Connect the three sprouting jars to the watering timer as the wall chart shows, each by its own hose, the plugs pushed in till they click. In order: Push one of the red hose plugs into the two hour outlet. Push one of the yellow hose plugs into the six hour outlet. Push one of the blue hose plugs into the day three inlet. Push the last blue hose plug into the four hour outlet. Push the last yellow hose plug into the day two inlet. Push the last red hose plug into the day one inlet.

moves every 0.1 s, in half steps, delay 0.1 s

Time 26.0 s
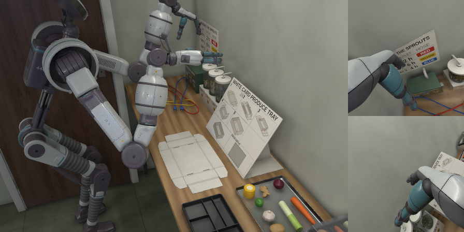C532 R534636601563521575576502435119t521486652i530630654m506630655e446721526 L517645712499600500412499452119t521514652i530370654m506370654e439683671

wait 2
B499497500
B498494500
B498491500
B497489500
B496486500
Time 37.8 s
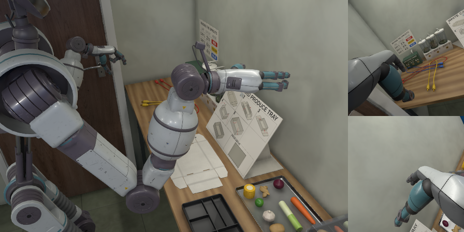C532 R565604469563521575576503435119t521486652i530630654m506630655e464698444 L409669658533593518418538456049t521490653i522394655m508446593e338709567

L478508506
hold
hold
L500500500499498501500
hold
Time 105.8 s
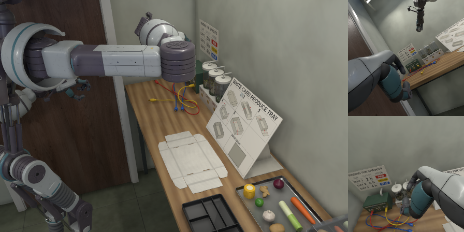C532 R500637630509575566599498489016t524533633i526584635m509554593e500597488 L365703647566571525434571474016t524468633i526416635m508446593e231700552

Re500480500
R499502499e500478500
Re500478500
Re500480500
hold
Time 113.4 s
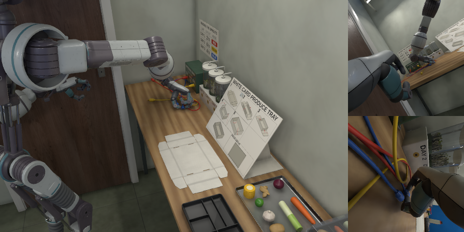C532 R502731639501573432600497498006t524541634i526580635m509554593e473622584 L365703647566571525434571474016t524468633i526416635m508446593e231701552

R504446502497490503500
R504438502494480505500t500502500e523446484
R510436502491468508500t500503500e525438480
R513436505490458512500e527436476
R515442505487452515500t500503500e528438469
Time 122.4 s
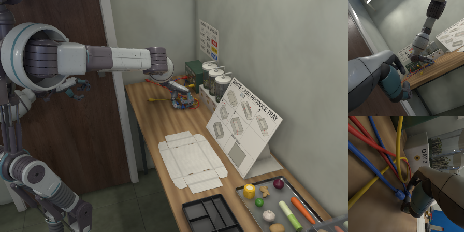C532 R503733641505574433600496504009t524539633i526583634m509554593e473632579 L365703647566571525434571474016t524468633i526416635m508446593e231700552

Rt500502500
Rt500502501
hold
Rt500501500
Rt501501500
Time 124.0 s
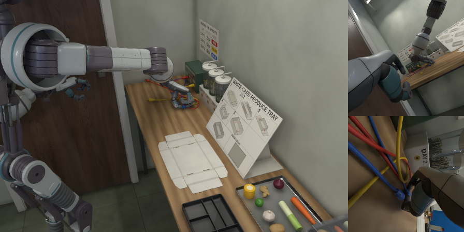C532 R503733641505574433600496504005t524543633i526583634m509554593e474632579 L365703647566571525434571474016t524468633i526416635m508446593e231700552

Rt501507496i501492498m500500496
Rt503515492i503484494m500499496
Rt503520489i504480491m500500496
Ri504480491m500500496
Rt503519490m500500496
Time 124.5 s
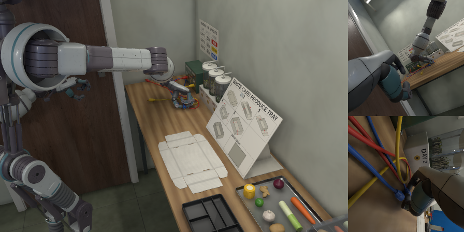C532 R503733641505574433600496504001t525546631i527581633m509554588e474632579 L365703647566571525434571475016t524468633i526416635m508446593e231700552

Rm500500496
Ri503479490m500500496
Rt503519489m500500496
hold
Rm500500497
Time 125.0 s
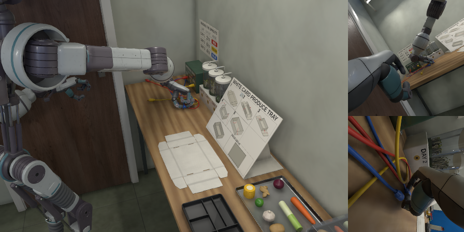C532 R503733641505574433600496504000t525547632i527581634m509554582e474632579 L365703647566571525434571474016t524468633i526416635m508446593e231700552

hold
Rm500501498
hold
R497508500
R497502500
R496494498
R497490500
R499484501
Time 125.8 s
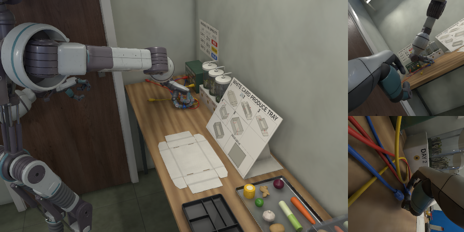C532 R503732641505573432600497504001t525546632i527580634m509555579e474631578 L365703647566571525434571474016t524468633i526416635m508446593e231700552

R500474500499498501500
R500464500499496501500
R503452500497488503500
R507442502496480504500e529450481
R510438502493468507500e534442475
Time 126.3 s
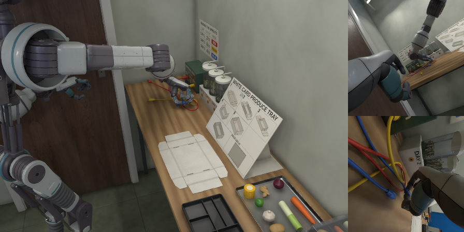C532 R503723641508573432599498510001t525546632i527580634m509555579e479624575 L365702647566571525434571475016t524468633i526416635m508446593e231700553

R513438502491458508500e536440465
R514442503491450511500e536442456
R517446504491446511500e536444453
R518458502490446512500e535450449
R520466501490446512500e534454445
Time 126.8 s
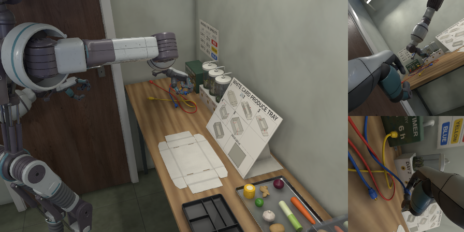C532 R508708642531569434587508549001t525546632i527580634m509555579e488609565 L365703647566571525434571474016t524468633i526416635m508446593e231700552

R520472501490444512500e531458442
R518476502491444514500t503520488i503478489m500501499e531464439
R520486501492444512500e528470439
R521494500492444512500
R523500501491444511500
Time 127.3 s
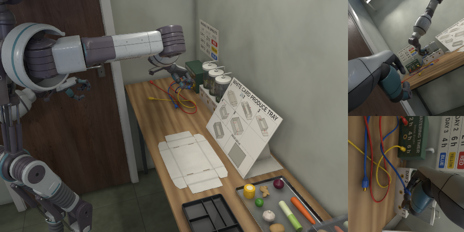C532 R514702643553567449552522583001t525546632i526580635m509556578e495601550 L365703647566571525434571474016t524468633i526416635m508446593e231700553

R523508501490444512500
R524518500491444514500e515488445
R526524498491446514500
R526530498491446514500
R526538498491448514500
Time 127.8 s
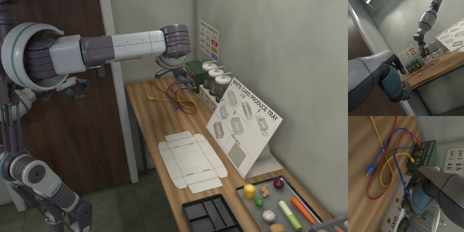C532 R520704645566570472505533594002t525546632i526580635m509556578e499598538 L365702647566571525434571475016t524468633i526416635m508446593e231700553

R524534500494454511500
R518528502495462510500
R514522501495474507500e503512486
R508512500498484504500e503516486
R504508499
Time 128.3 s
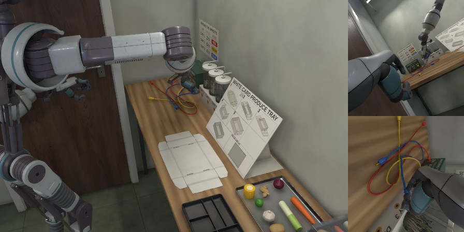C532 R525712646567573490471538588002t525546632i526580635m509556578e500600533 L365703647566571525434571474016t524468633i526416635m508446593e231700552

hold
hold
hold
R503508494
R509516483499498501500
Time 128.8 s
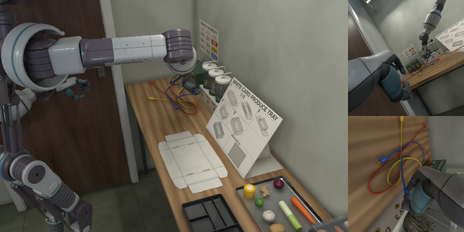C532 R525712646567574492470537588001t525546632i526580635m509556578e500601532 L365703647566571525434571474016t524468633i526416635m508446593e231700552

R520532468
R527542462
R531546460501498501500
R531536469
R522520483
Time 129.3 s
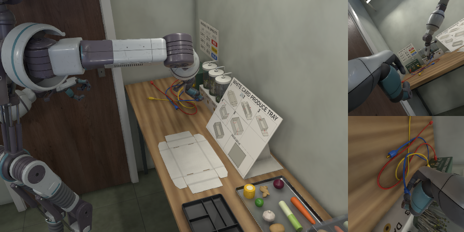C532 R531721638566574492468537587001t525546632i526580635m509556578e501605527 L365703647566571525434571474016t524468633i526416635m508446593e231700553

R513512494499498501500
hold
hold
R500500500
Rt502521488
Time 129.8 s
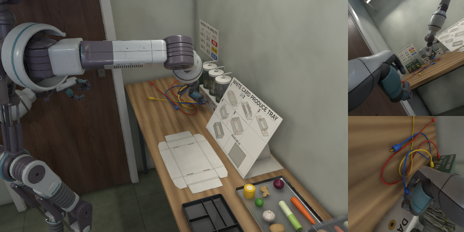C532 R534723636566575493467538587001t525546632i526580635m509556578e501605527 L365703647566571525434571474016t524468633i526416635m508446593e231700552

hold
hold
R501500501500500497500
R504500502
R507500502500502497500
R511498503
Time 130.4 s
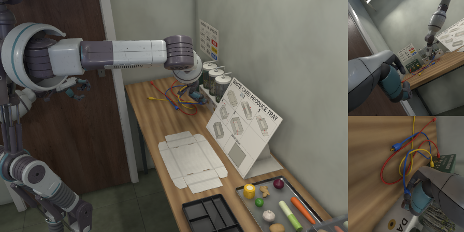C532 R534723637567574492468538587001t525546632i526580635m509556578e501605528 L365703647566571525434571474016t524468633i526416635m508446593e231700552

R513500505
R513500505
hold
hold
hold
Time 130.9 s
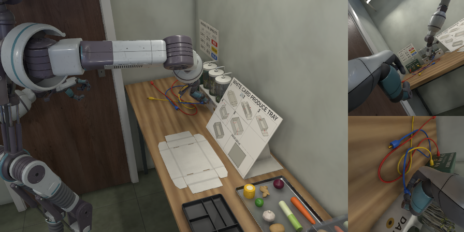C532 R536723637567573492469538587001t525546632i526580635m509556578e501606529 L365703647566571525434571474016t524468633i526416635m508446593e231700552

hold
hold
hold
hold
R507502502
R511500503
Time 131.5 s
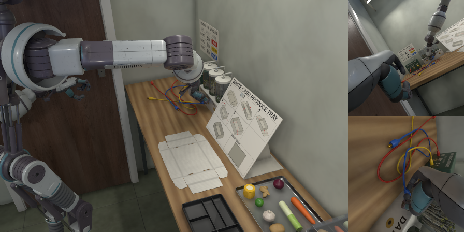C532 R537723637567573492469538587001t525546632i526580635m509556578e501606529 L365703647566571525434571474016t524468633i526416635m508446593e231700552

R518500505
R525500504e498494510
R528502504e498494510
R530502503e500496508
R521504500500500500500t500521488e500500506
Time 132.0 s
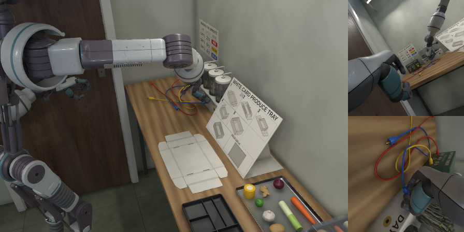C532 R539723639567574493468538587001t526546632i527579634m509556578e500605531 L365703647566571525434571474016t524468633i526416635m508446593e231700552

hold
R517504498
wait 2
R513504496
R509504495
R506504495t502520487
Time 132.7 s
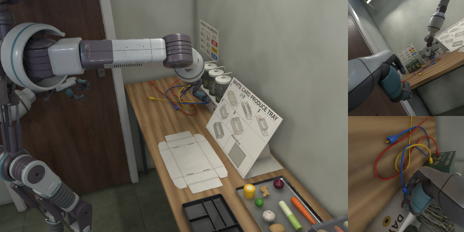C532 R539723639568573493468538587001t526547633i526580634m509556578e500605530 L365703647566571525434571474016t524468633i526416635m508446593e231700552

R504504496t501516491i503484492
Rt501506497i501494498
Rt500499500i500500501
Ri500501500
Rt500499500
Rt500498500i500501500
Rt500496500i500503500
Rt499490501i499506500m500498504
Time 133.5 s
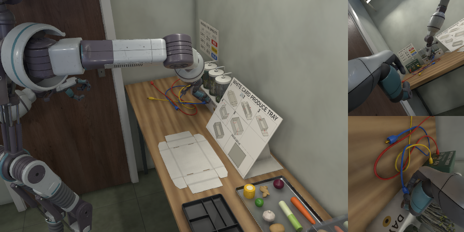C532 R539723639568573493468538587004t526545632i527582635m509556578e500605530 L365703647566571525434571474016t524468633i526416635m508446593e231700552

R504502496t498486502i498506500m500499507
Rt498486502i499503501m500499513
R503502497t497489501i499499501m500500512
R499502496500500497500i500497500m499502510
R495502494502498496500t497495500i501497500m499502508
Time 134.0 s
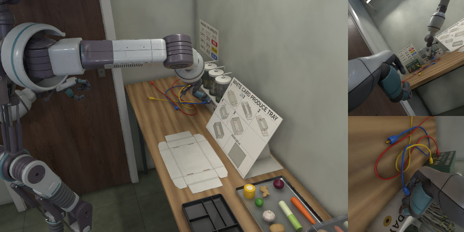C532 R539723638568573493469538587020t525529633i525586635m509554593e500605530 L365703647566571525434571474016t524468633i526416635m508446593e231700552

R492502494502496493500t497498500i500497500m500501505
R490500495502496493500t499503500i500498500m500499499
R490500498t501506500
Ri500498499
Ri500497499m500500498
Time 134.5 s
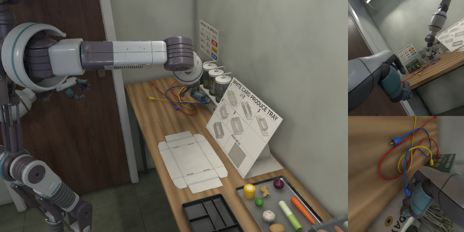C532 R537723637571570495468538587017t524532634i525584636m508555595e501606527 L365703647566571525434571474016t524468633i526416635m508446593e231700552

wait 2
Ri500498499
R500500500
R499504501
R498506504
R497508506
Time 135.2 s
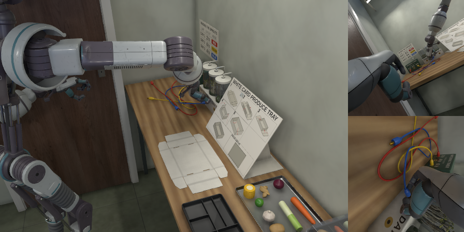C532 R537724638571570495468538587015t524533633i526582635m508555593e501607528 L365703647566571525434571474016t524468633i526416635m508446593e231700552

R497506506i500499500
Ri500500501
Ri500501501
Rt500502500i500499500
Rt500505500i500495500
hold
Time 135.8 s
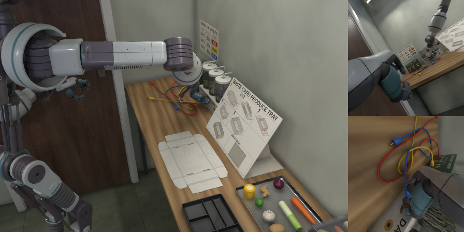C532 R537725638571570495468538587012t524535634i526581635m508555593e500607529 L365703647566571525434571474016t524468633i526416635m508446593e231700552

Rt500504500i501495500
Ri501495500
Ri500499500
Rt500502500
Rt500503499i500501499
Rt500500499i500498499
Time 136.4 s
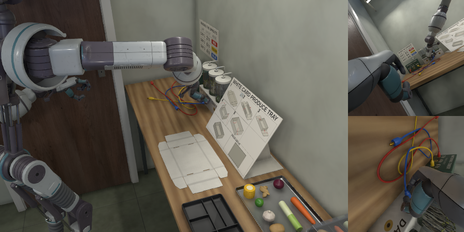C532 R537725639571570495468538587006t524540634i526577636m508555593e500607529 L365703647566571525434571474016t524468633i526416635m508446593e231700552

Rt501508496i502489495m500500497
Rt502516492i503481491m500499496
Rt503522488i505477486m500499496
Ri505479488m500500496
Rt503523488i504478487m500500496
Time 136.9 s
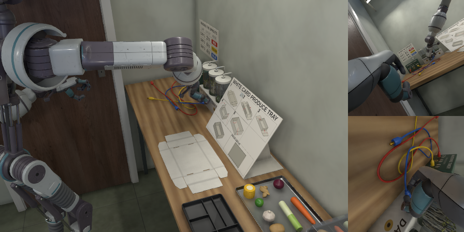C532 R537725639571570495469538587003t524541632i527574635m508554589e500607529 L365703647566571525434571474016t524468633i526416635m508446593e231700552

Rm500500496
Rt503520490i504480489m500500496
Rt503523488i503479487m500500496
Rm501500496
Rm501500496
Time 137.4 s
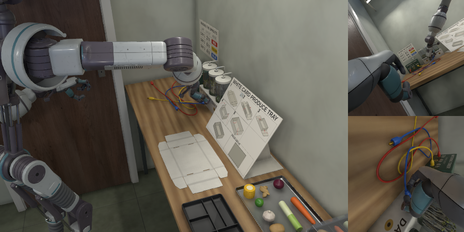C532 R537725638571570495469538587002t524541633i527574635m508554583e500607529 L365703647566571525434571474016t524468633i526416635m508446593e231700552

Rt504519491i504481490
Rt503515493i503485492m500501497
R500496503t502511495i502489495m500501497
Rt502510495i502490495m500501498
Rm500501500
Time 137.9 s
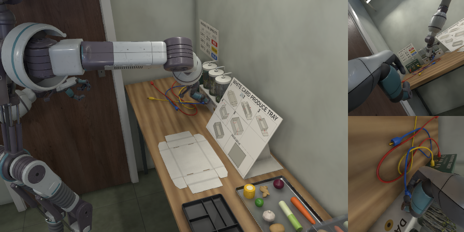C532 R537725639571570495468538587003t524541633i527574635m509555577e500607529 L365703647566571525434571474016t524468633i526416635m508446593e231700552

hold
hold
R506498500
R508498500
R514498501t501512495i502489495
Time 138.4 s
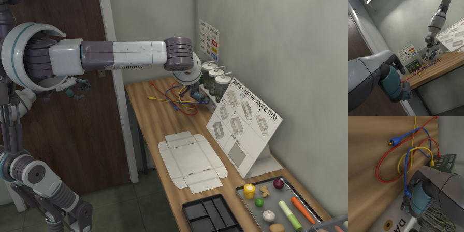C532 R537724639571570495468538587004t525541633i527574635m509556578e500607529 L365703647566571525434571474016t524468633i526416635m508446593e231700552

R521498502t501514494i502487493
R524498502501500499500t501516493i503484492
R525498501t501519491i503482491
R523498501t501521489i504480489
Rt501523488i504478487
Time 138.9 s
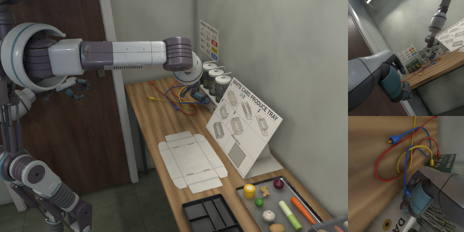C532 R538724639571570496468538587004t527541632i527574635m509556578e500607529 L365702647566571525434571474016t524468633i526416635m508446593e231700552

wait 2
R516498499
R510498499
R504498499
R500498497
R499498499
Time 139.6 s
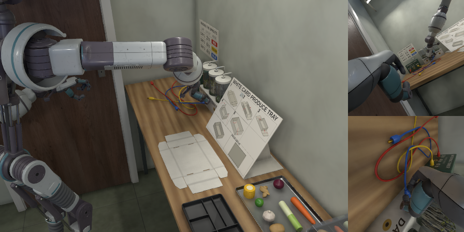C532 R538724639572570496468538587003t527541633i527574635m509556578e500608529 L365703648566571525434571474016t524468633i526416635m508446593e231700553

hold
hold
R499498499
R496498498
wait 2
R500496500t500512494i502488494
R503494500t501500500i500499500
R504494502t500499500i500501500
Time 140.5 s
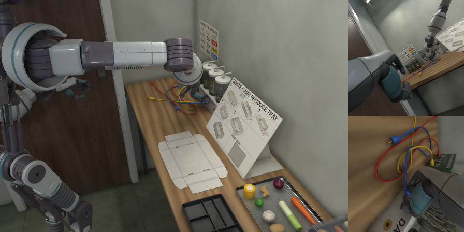C532 R538724639571570495468538587003t526541633i527574635m509556578e500608529 L365703647566571525434571474016t524468633i526416635m508446593e231700552

Rt500499500
Rt500499500
Rt500499500i500500499
Rt500495500i500504499m500500501
Rt498492500i499507499m500499506
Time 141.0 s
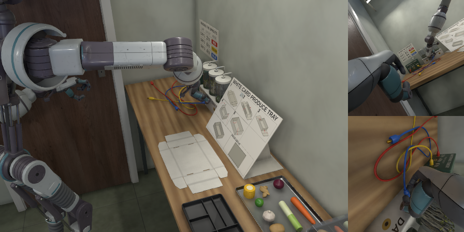C532 R538724639571570495469538587008t527538633i526577635m509556578e500607529 L365703647566571525434571474016t524468633i526416635m508446593e231700552

Rt498494500i499507500m500499507
Rt498499500i499502500m499500507
R497492500t499500501i500501501m499500508e501490499
R497482500t499500500m500500507e502484496
R490466498m500499505e503480486
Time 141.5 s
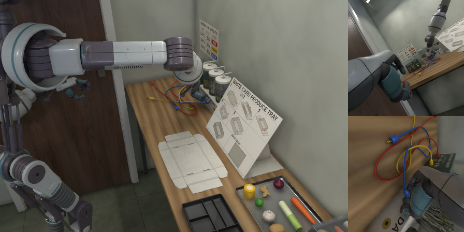C532 R538722639571570495468538587015t524533633i526583635m508555590e501606529 L365703647566571525434571474016t524468633i526416635m508446593e231700552

R485456495m500500503e505478479
R480452493e505476476
R480454493t500498500i500501500m500500501e504476478
R486462497t500495500i499505500e502480485
R490478498t500492500i499508499
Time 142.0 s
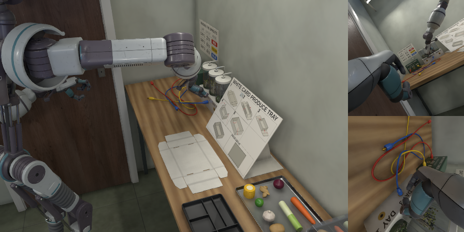C532 R534711638572570496468538587018t524531633i526585635m509555593e502600523 L365702647566571525434571475016t524468633i526416635m508446593e231700553

R497492500t499490505i498510504
R499496501t496489511i498508508
Rt497489515i497510515
Rt499491514i498507514
Rt502492509i499505509
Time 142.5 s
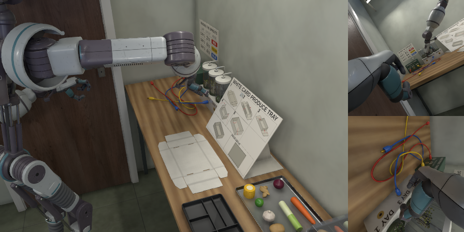C532 R533710638571570495468538587043t521515648i522601650m509555593e502600523 L365703647566571525434571474016t524468633i526416635m508446593e231700552

Ri500505504
Rt501498502
R501502499t501499501
hold
Rt499499500
